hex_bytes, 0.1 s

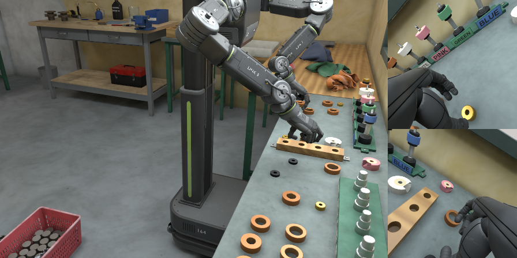R 350 480 906, 10 97 20, 92 -1 -39, 26, tips 13 12 91, 13 66 91, 5 36 62, -8 34 56, -18 33 50. L 439 508 1275, -1 100 0, -99 -1 15, 38, tips 13 -14 104, 20 -65 105, 5 -65 105, -8 -34 55, -18 -33 50. Base. Camera 563, 0 43 90, 100 0 0

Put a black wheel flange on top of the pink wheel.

74479681B800800800AB7800800800800800800800800800800800800800800800800800800800800800858800800800800800800800800800800800800800800800800800800
